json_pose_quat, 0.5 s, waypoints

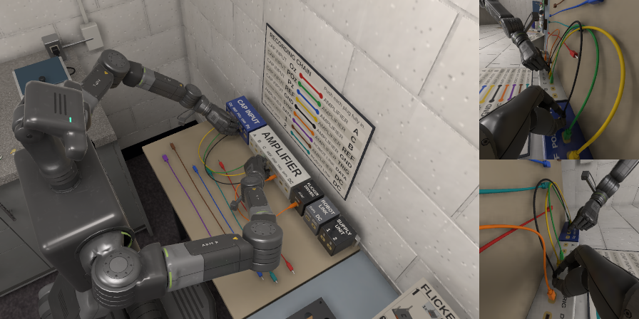R 565 79 47, 73 7 -68, -3 100 7, 0, tips 14 37 124, 16 56 125, 6 45 62, -10 43 56, -22 41 51. L 567 303 48, 71 -9 -70, 6 100 -7, 0, tips 14 -38 125, 16 -58 126, 7 -45 63, -10 -43 56, -22 -42 51. Base. Camera 80 -592 1209, 30 52 -80, 87 -49 0
{"right": {"position": [0.565, 0.079, 0.047], "rotation": [0.396, 0.001, 0.917, 0.039], "gripper": 0.000, "thumb": [0.014, 0.037, 0.124], "index": [0.016, 0.056, 0.125], "middle": [0.006, 0.045, 0.062], "ring": [-0.010, 0.043, 0.056], "little": [-0.022, 0.041, 0.051]}, "left": {"position": [0.567, 0.303, 0.048], "rotation": [0.386, 0.013, 0.921, -0.043], "gripper": 0.000, "thumb": [0.014, -0.038, 0.125], "index": [0.016, -0.058, 0.126], "middle": [0.007, -0.045, 0.063], "ring": [-0.010, -0.043, 0.056], "little": [-0.022, -0.042, 0.051]}, "base": [0.000, 0.000, 0.000]}

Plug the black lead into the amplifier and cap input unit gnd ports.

{"right": {"position": [0.574, 0.076, 0.047], "rotation": [0.399, 0.004, 0.916, 0.037], "thumb": [0.019, 0.073, 0.105], "index": [0.023, 0.022, 0.105], "little": [-0.022, 0.041, 0.050]}, "left": {"position": [0.575, 0.303, 0.049], "rotation": [0.389, 0.011, 0.920, -0.041], "thumb": [0.018, -0.075, 0.105], "index": [0.024, -0.019, 0.103], "middle": [0.007, -0.045, 0.062], "ring": [-0.011, -0.043, 0.055], "little": [-0.021, -0.042, 0.050]}}
